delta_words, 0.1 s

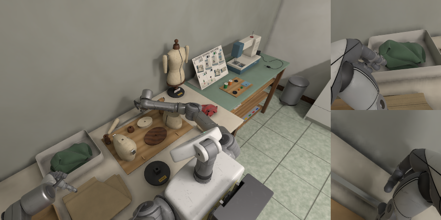R -238 1021 1089, 0 100 -1, -67 1 74, 11, tips 16 31 122, 18 68 123, 7 47 79, -11 43 71. L -475 810 395, 23 91 35, 83 0 -56, 104, tips 9 10 133, 25 -112 135, 6 -113 135, -11 -113 131. Base. Camera 1063, -2 69 73, 100 3 0

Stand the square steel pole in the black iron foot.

R down 1 near 1 close 4t500504499i500498499m499500501r500500499 L right 0
